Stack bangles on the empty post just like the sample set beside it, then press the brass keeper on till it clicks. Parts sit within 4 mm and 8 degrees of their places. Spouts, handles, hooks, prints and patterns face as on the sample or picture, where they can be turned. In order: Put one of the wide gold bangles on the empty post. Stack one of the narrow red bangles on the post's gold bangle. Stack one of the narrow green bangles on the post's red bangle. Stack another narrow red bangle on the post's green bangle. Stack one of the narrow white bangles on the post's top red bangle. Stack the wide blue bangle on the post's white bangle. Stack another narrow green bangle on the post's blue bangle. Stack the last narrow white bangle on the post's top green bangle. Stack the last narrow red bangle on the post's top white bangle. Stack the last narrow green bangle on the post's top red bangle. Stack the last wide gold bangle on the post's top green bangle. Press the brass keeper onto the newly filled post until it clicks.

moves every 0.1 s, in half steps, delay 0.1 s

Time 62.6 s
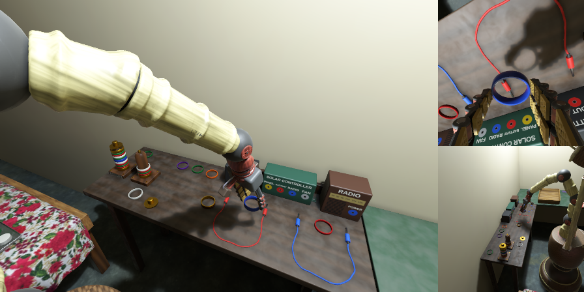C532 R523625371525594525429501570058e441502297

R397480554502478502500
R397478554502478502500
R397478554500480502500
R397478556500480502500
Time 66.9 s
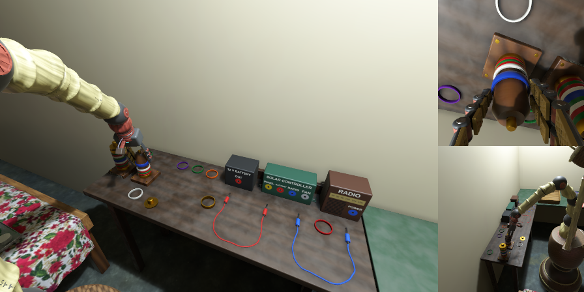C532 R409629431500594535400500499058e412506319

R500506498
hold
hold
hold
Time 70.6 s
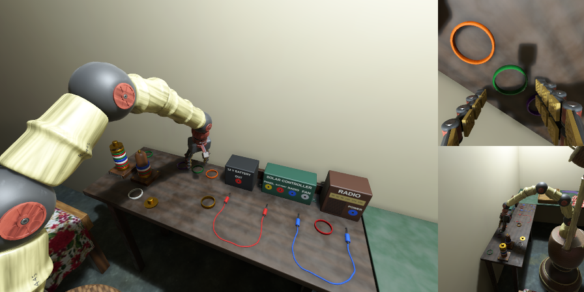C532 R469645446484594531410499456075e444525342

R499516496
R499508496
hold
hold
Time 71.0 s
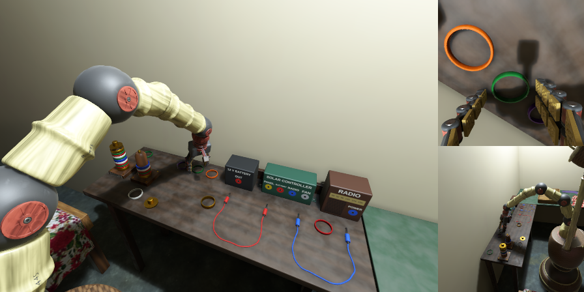C532 R469649446485594532410500456075e444526343

hold
hold
hold
hold
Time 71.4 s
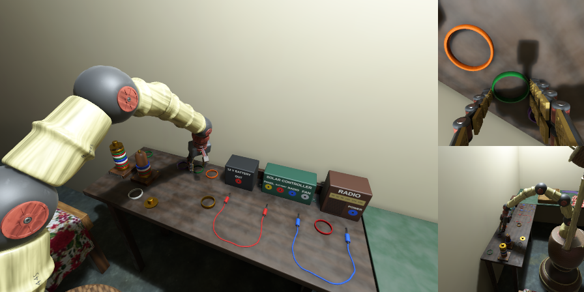C532 R469649446485594532410500456058e444526343

hold
R499480496
R495460497
R480430494500504500500
R463416487500508500500
R442414483500512500500
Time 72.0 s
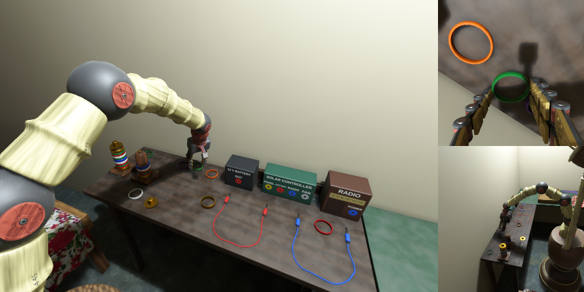C532 R468643445485594532410500457058e443523341

R424426479498516500500
R414434479498518500500
R410438478500518500500
R409436476500518500500
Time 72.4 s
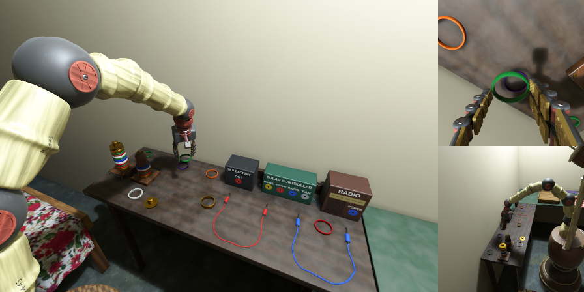C532 R454628442488594533406500467058e433513331

R411436475498520500500
R412436477498520500500
R410440478500518502500
R407444474500518502500
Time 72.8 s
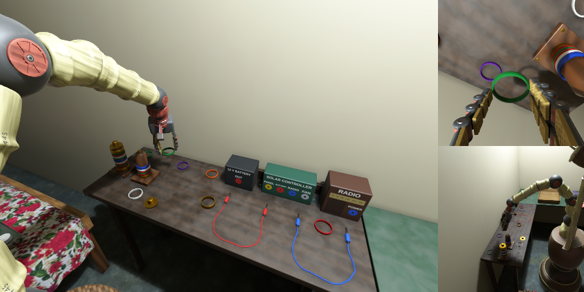C532 R436616438494594534402501480058e423505321

R407450474500520502500
R413468475498518500500
R422484479498516500500
R442498485498512502500
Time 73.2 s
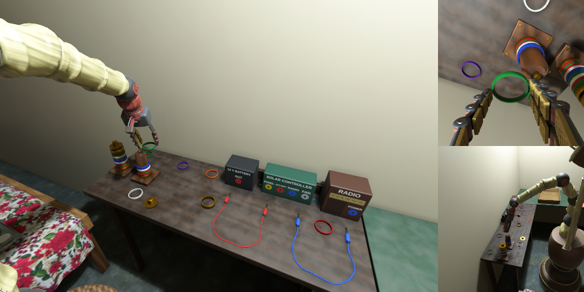C532 R418606433498594535400501493058e416501312

R461498490500508502500
R482498493500504502500
R495496495
hold
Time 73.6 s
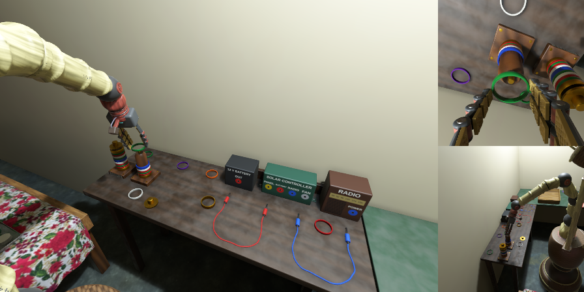C532 R409607431500594535400500499058e413500311

hold
R499512496
R499532496
R499560496
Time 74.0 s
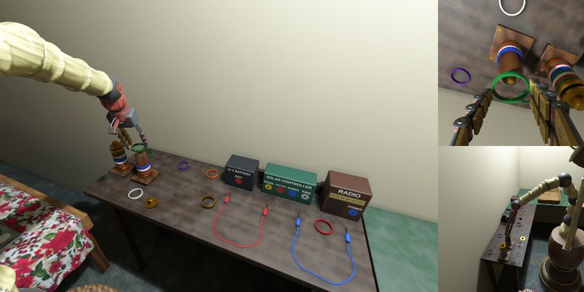C532 R409607431500594535400500499058e413501311

R500574498
R500574498
R500560498
R499538496
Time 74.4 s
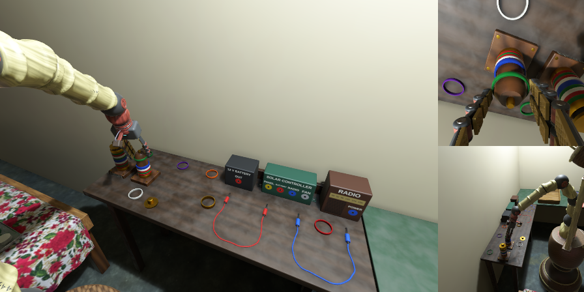C532 R409622431500594534400500499058e413504316

R501522496502500500518
R502506498
hold
hold
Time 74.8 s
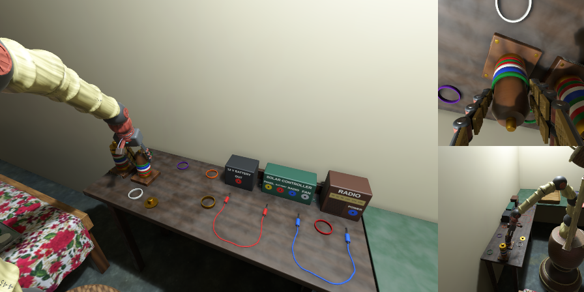C532 R409628431500594535400500499058e412505319

R500496498
hold
hold
hold
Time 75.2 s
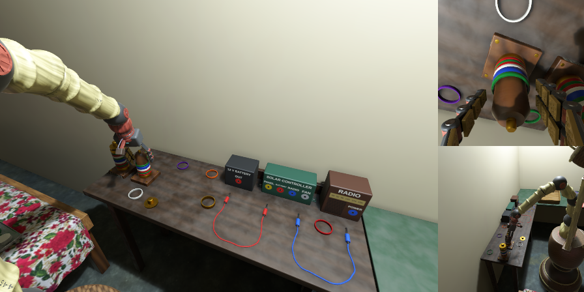C532 R409628431500594535400500499076e412506319

R498480490
R498470478498500500500
R494476452
R493502426496498501500
R491528406
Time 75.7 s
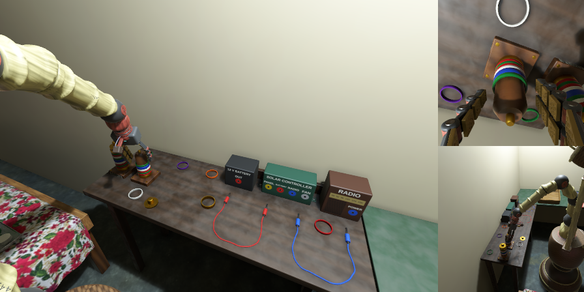C532 R408624427500594535400500499076e412503314

R490546402496498499500
R490560412496498499500
R493562434
R496554460
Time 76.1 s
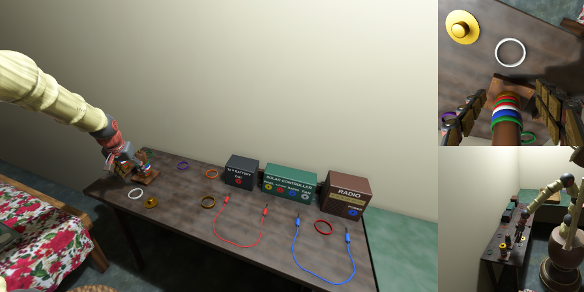C532 R406633409500595533400500498076e412502305

R498540478498500500500
R498518492
hold
hold
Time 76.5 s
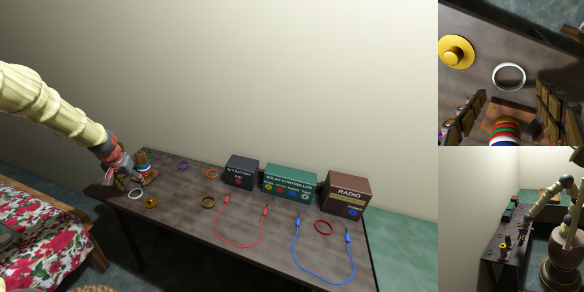C532 R406642404499595532400500498076e412503307

hold
hold
R504512497
R505526497
R503534495
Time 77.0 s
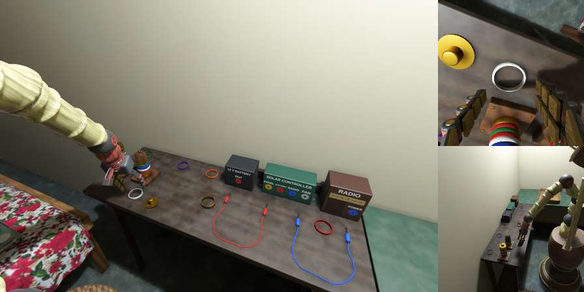C532 R406642404499595532400500498076e412503307

R502526498500500500479
R500516498
hold
R499500496
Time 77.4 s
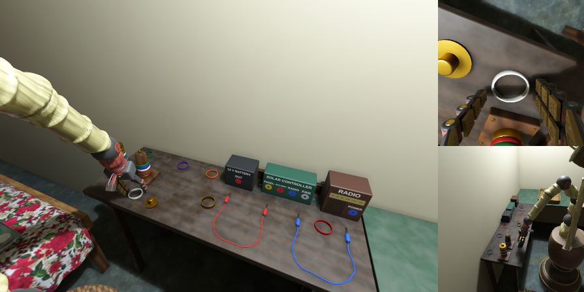C532 R406649404499595531400500498076e412506311

hold
hold
hold
hold
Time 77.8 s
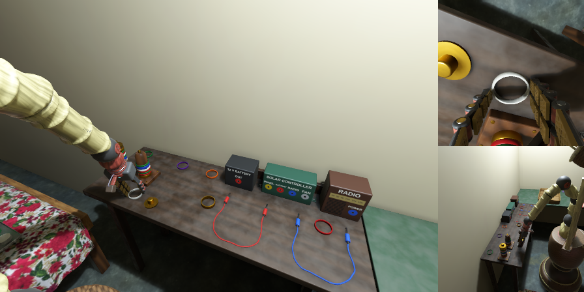C532 R406649404499595531400500498058e412506311

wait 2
R502480498
R502460500
R501428504
R500408510
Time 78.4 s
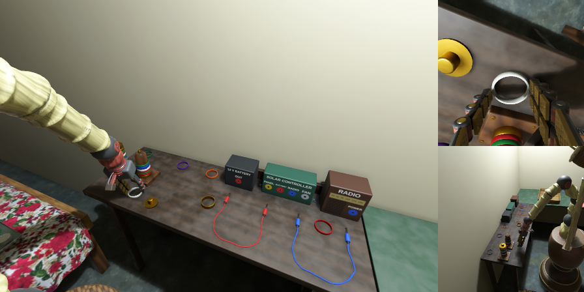C532 R406646404499595531400500498058e412505309

R502392520
R504392528
R503392536
R504396542500502500500
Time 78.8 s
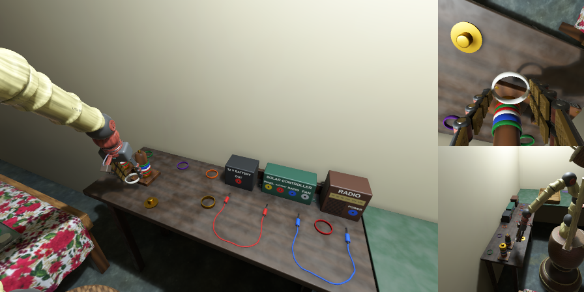C532 R407627408499595531400500497058e413500301

R505406554
R507420566
R507450574500502500500
R506478572
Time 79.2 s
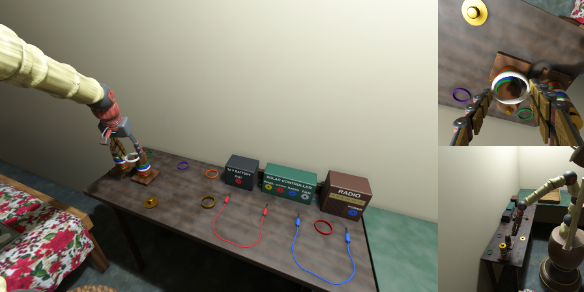C532 R408609418499595531400500498058e413498302

R505500556502502500500
R503504536
R503500514
hold
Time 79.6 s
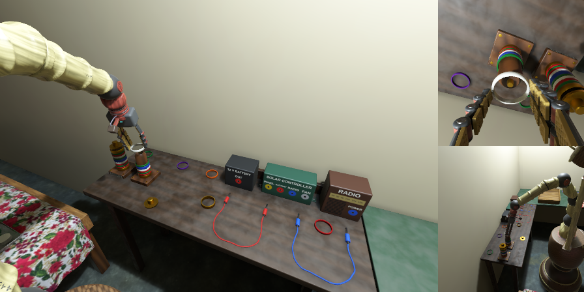C532 R409607431500595531400500500058e413501312

hold
hold
R500498498
hold
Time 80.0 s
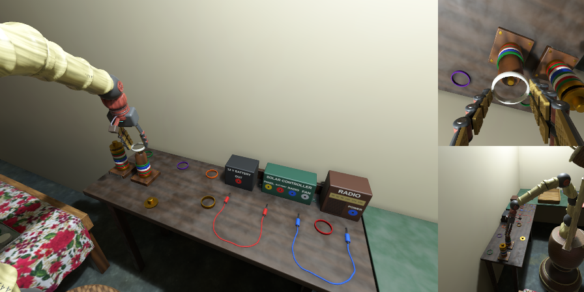C532 R409607431500595531400500500058e413501312

R500498498
R499510496
R500526498
R500550498
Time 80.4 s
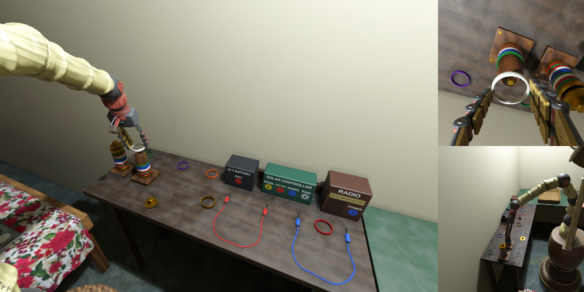C532 R409608432500595531400500500058e413501313

R500566498
R499568496
R500552498
R499534496
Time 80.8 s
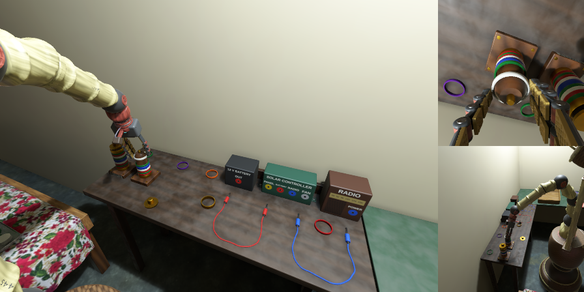C532 R409620432500595531400500500058e413504318

R501520496500500500518
R499508496
R500500498
hold
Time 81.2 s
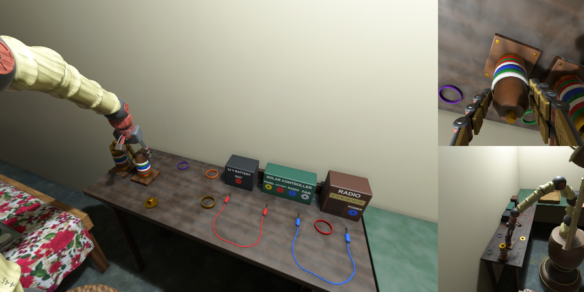C532 R409626432500595531400500500058e412505320

hold
hold
hold
hold
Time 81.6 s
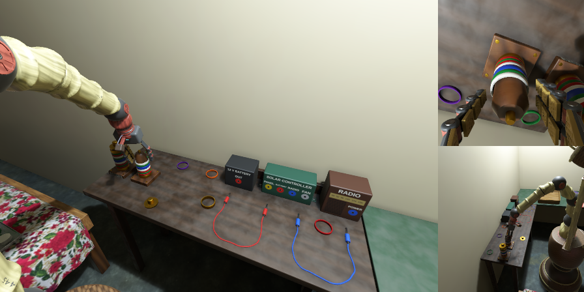C532 R409626432500595531400500500076e412506320

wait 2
R502476498
R503454495
R514420491502502500500
R531408483500506500500
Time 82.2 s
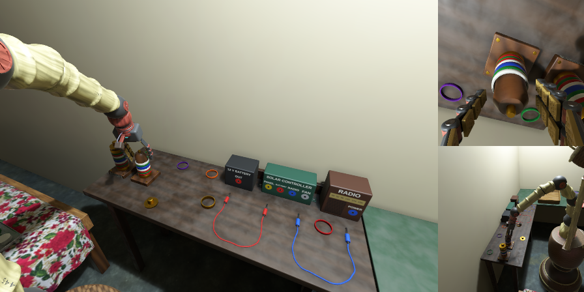C532 R409622432500595531400500500076e413504318

R562416475500512500500
R589444466500516500500
R606474458500518500500
R612490457500518500500
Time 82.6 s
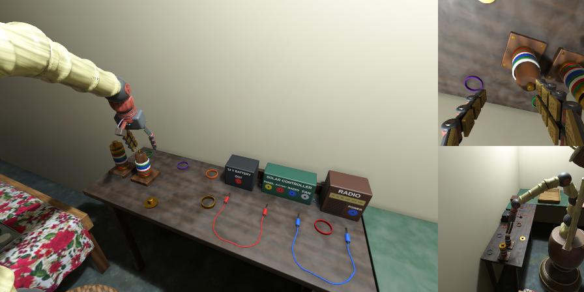C532 R420607427502595532400500507076e415500309

R611500455500520498500
R612502457502520498500
R611502455502520498500
R613502455500520498500
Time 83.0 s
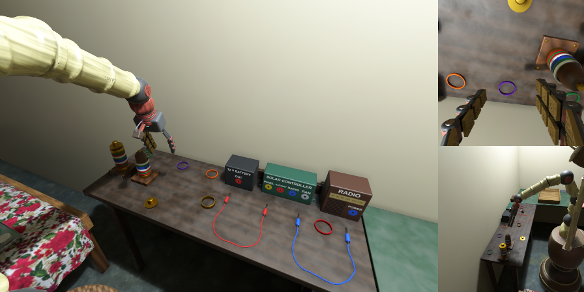C532 R442607419506595532402499519076e420498303

R615500454500520498500
R614502457500520498500
R614504457502522498500
R613504455502522498500
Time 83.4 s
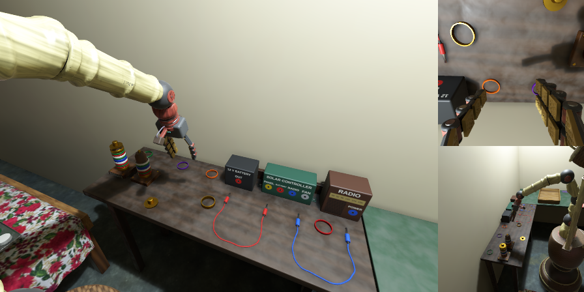C532 R465607411510594531405499532076e424498300

R613502455500520498500
R613502455500520498500
R614502457500520498500
R614502457502520498500
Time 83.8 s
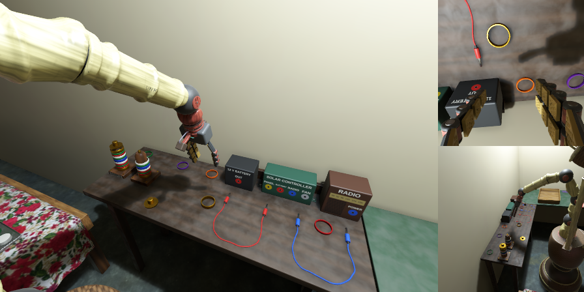C532 R487608402514594530411499545076e429499300

R614500457501520496500
R613502455499520496500
R614502457500520498500
R614502457500520498500
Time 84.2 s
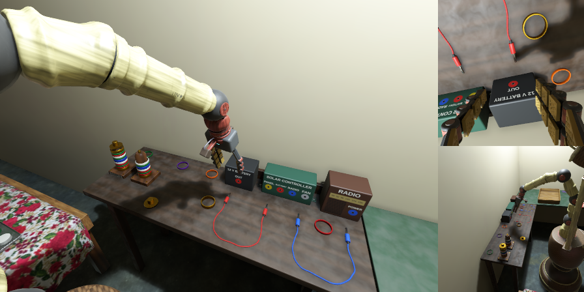C532 R509609394519594528418499557076e435500301

R614502457502522498500
R613502455502522498500
R613502455502520498500
R614504457499520496500
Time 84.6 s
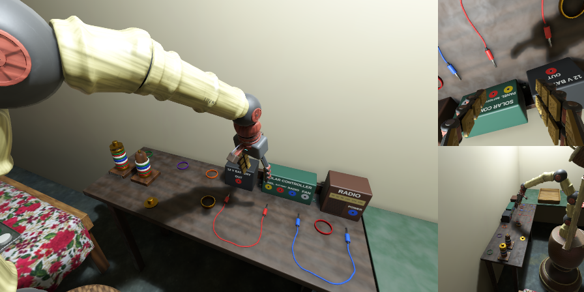C532 R532610385523594526427499568076e445503303

R612502457499520496500
R612502457500520498500
R614500457502520498500
R612504457500520498500
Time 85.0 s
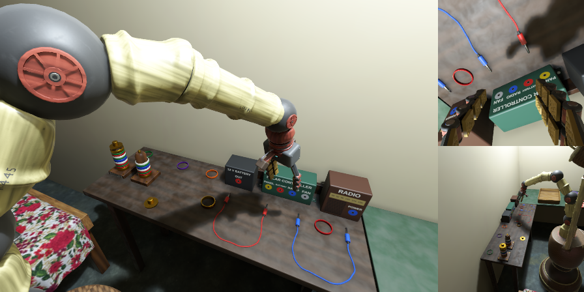C532 R555611377526594523436499577076e456507305

R612502457499520496500
R610504457499520496500
R600516461501518496500
R583536469502516498500
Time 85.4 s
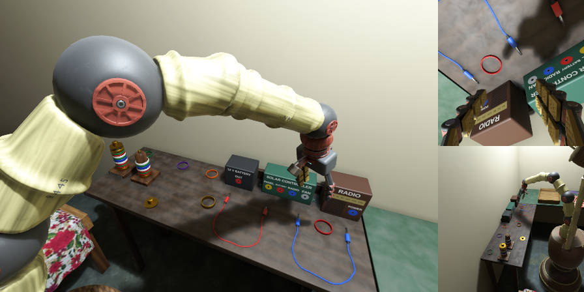C532 R577612368530594519447500585076e470514306

R553568479500510498500
R527594491500506498500
R506604499
R498594500
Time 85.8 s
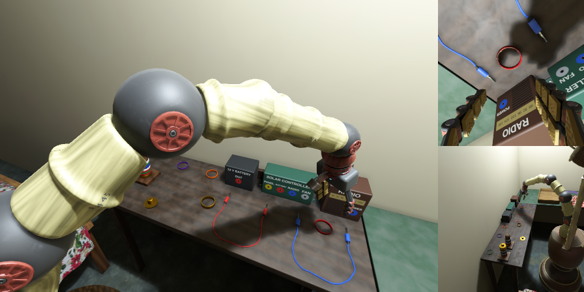C532 R590625363531594516454499589076e480522308

R496570501
R496546501
R496520501
hold
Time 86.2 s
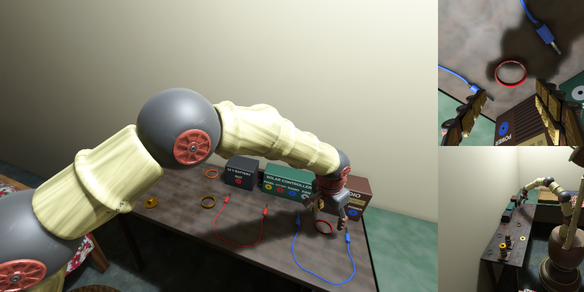C532 R591640363532593516455500589076e484528310

hold
hold
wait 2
R498496500
R496496503
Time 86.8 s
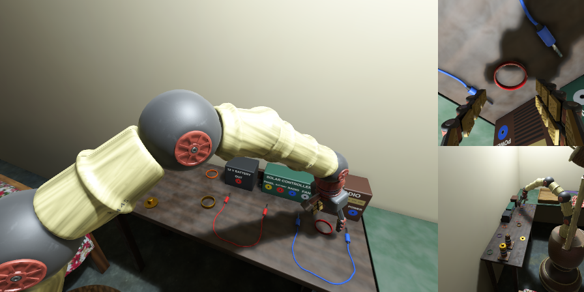C532 R590642363532593516454500589076e484528310

hold
hold
hold
R498510498
R497526496
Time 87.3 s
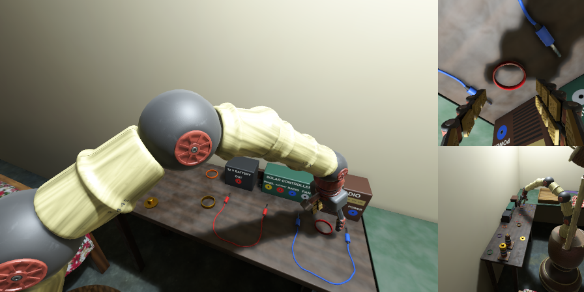C532 R590642364532593516454500589076e484528311

R495534497
R498528498500500500479
R498516500
R498508498
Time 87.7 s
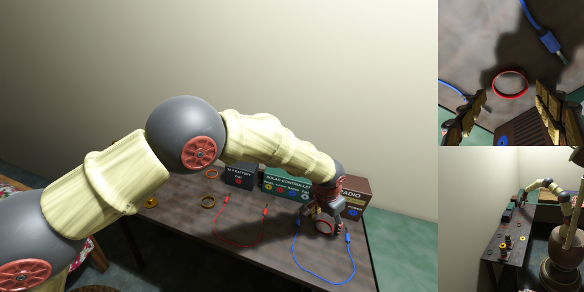C532 R590648364532593516455500589076e486531311

hold
R496498499
hold
hold
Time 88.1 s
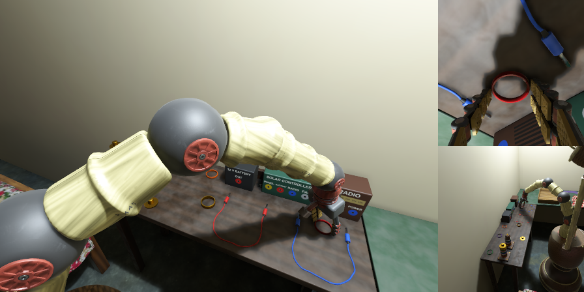C532 R590649363532593516455500589058e486531311

hold
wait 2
R496478501
R490458502
R471434510500496498500
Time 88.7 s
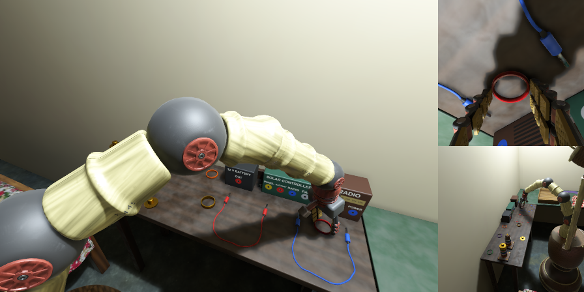C532 R590647364532593517454500589058e486531311

R446432517500490500500
R420442528500486500500
R403460536500482500500
R392476540500482500500
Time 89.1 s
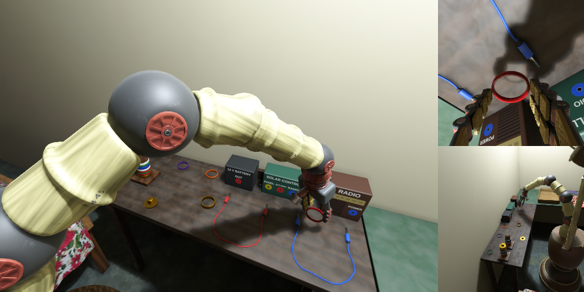C532 R578636368531593519448500586058e477522310

R390476543500480502500
R388478541500480502500
R390478541500480502500
R390478539500482502500
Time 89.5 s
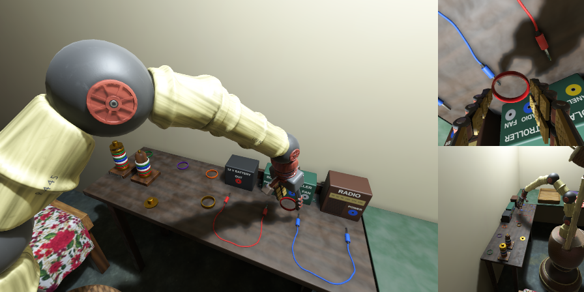C532 R556632376529593523437500578058e464514309

R392478540500482502500
R392478540500480502500
R392478540500480502500
R390478539500480502500
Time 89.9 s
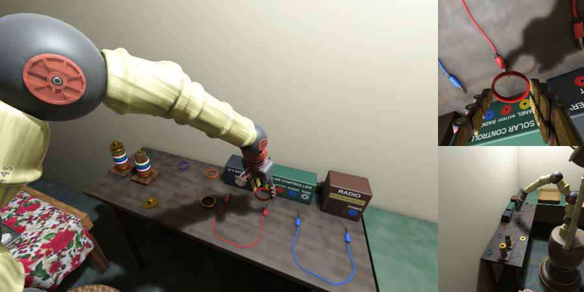C532 R535628384526593526428501569058e452508307

R390478539500480502500
R391478538500480502500
R392476540500480502500
R392476540500480502500
